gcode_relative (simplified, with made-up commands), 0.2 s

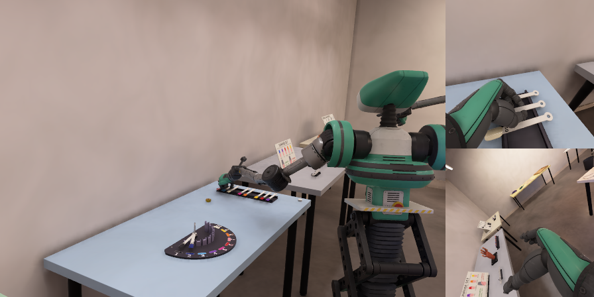R 478 -175 474, 85 40 -34, 38 -92 -12, 96, tips 15 -12 123, 21 106 124, 4 106 125, -13 107 122, -28 104 102. L 600 624 23, 54 -22 -81, -45 -89 -5, 1, tips 15 -34 125, 16 -57 126, 7 -44 71, -10 -40 64, -21 -39 58. Base. Camera -1498 676 677, 98 0 -20, 0 -100 4

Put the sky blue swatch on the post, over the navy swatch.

T2 G91 G1 X0.0 Y0.0 Z0.0 A0.0 B0.0 C0.0 S0.0
T2 M100 (thumb) -0.1 1.0 0.1
T2 M100 (middle) 0.0 -0.1 -1.8
T2 M100 (ring) 0.0 0.0 -1.2
